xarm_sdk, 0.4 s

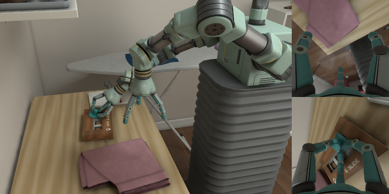R 674 -220 840, 71 -3 -70, -70 7 -71, 35, tips 0 -28 146, 21 12 147, -21 12 147. L 510 117 1019, 0 0 -100, 0 -100 0, 142, tips 0 82 147, 71 -41 147, -71 -41 147. Base. Camera 683 968 1568, -19 -85 -49, -98 21 1
right.set_servo_cartesian([674.1, -219.9, 840.1, -134.7, 1.7, -94.1])
right.set_gripper_position(209)
right.move_thumb(0.0, -28.1, 146.3)
right.move_index(20.9, 11.8, 146.6)
right.move_middle(-21.1, 12.3, 146.9)
left.set_servo_cartesian([510.3, 116.7, 1018.9, -179.9, 0.1, 0.0])
left.set_gripper_position(850)
left.move_thumb(0.0, 82.0, 146.6)
left.move_index(71.1, -41.1, 146.5)
left.move_middle(-71.1, -41.1, 146.5)
base.move(0.0, 0.0, 0.0)

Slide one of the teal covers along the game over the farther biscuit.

right.set_servo_cartesian([679.8, -219.6, 845.6, -131.2, 1.3, -93.0])
right.set_gripper_position(240)
right.move_thumb(0.0, -28.2, 146.3)
right.move_index(24.5, 13.6, 146.6)
right.move_middle(-24.4, 14.1, 146.8)
left.set_servo_cartesian([510.3, 116.6, 1018.9, -180.0, 0.0, 0.0])
base.move(0.1, -0.2, 0.0)
